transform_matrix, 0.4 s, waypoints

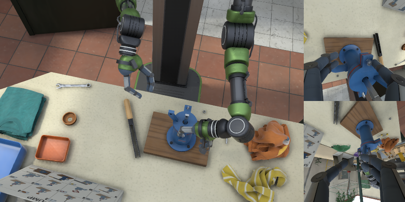R 516 -53 326, 48 53 -70, -74 67 0, 30, tips 0 -24 146, 12 23 147, -12 23 146. L 623 152 204, -3 -31 -95, -10 -95 31, 78, tips 0 49 145, 12 -46 146, -12 -46 146. Camera 1038 64 1277, -45 -8 -89, -18 98 1
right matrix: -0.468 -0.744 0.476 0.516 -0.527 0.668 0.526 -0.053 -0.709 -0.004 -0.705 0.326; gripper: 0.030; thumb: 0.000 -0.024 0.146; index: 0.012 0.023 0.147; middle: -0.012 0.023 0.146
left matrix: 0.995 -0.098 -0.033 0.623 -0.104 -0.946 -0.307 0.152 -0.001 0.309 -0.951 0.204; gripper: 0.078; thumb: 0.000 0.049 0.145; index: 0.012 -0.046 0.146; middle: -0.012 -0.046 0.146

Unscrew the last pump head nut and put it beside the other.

right matrix: -0.481 -0.739 0.471 0.517 -0.528 0.673 0.517 -0.052 -0.700 0.000 -0.715 0.326
left matrix: 0.995 -0.092 -0.032 0.622 -0.098 -0.947 -0.305 0.146 -0.002 0.307 -0.952 0.210; gripper: 0.063; thumb: 0.000 0.049 0.146; index: 0.012 -0.030 0.130; middle: -0.012 -0.030 0.131
